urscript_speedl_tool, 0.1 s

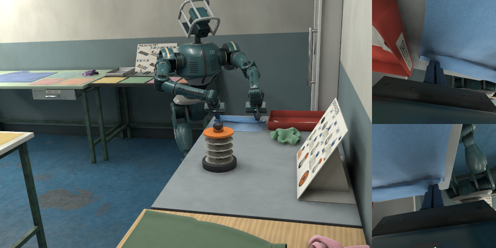R 140 672 2170, 18 73 66, -97 0 26, 2. L 356 674 2105, 15 81 57, -96 -1 26, 2. Base. Camera 712, -2 31 95, 100 6 0

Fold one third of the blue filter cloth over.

speedl(in_tool([-0.021, 0.001, -0.013, 0.00, -0.30, 0.00]), a=5) # right
rq_move(248) # right
speedl(in_tool([-0.015, 0.005, -0.008, 0.02, -0.11, 0.03]), a=5) # left
rq_move(248) # left
set_base([0.000, 0.000, 0.00])
